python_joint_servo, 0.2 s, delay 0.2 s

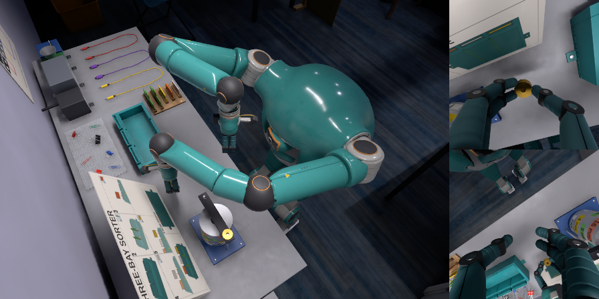R joints 130 60 -62 128 120 -97 48, 320 -79 217, 0 -1 -100, 59 81 0, 37, tips 0 -27 146, 12 27 147, -12 27 147. L joints 125 17 -81 62 -81 88 -47, 523 -122 84, 1 0 -100, -48 -88 -1, 21, tips 0 20 145, 12 -19 146, -12 -18 147. Torso joints 381. Base. Camera 648 342 1007, -32 -43 -84, -81 59 0
right.servo_j([2.262, 1.039, -1.075, 2.241, 2.096, -1.684, 0.838])
right.gripper.move(0.037)
right.move_thumb(0.000, -0.027, 0.146)
right.move_index(0.012, 0.027, 0.147)
right.move_middle(-0.012, 0.027, 0.147)
left.servo_j([2.189, 0.301, -1.413, 1.084, -1.416, 1.534, -0.827])
left.gripper.move(0.021)
left.move_thumb(0.000, 0.020, 0.145)
left.move_index(0.012, -0.019, 0.146)
left.move_middle(-0.012, -0.018, 0.147)
torso.move(0.381)
base.move(0.000, 0.000, 0.000)

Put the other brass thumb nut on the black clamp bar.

left.servo_j([2.262, 0.530, -1.347, 1.349, -1.329, 1.624, -0.570])
left.gripper.move(0.006)
left.move_thumb(0.000, 0.010, 0.141)
left.move_index(0.012, -0.012, 0.144)
left.move_middle(-0.012, -0.008, 0.144)
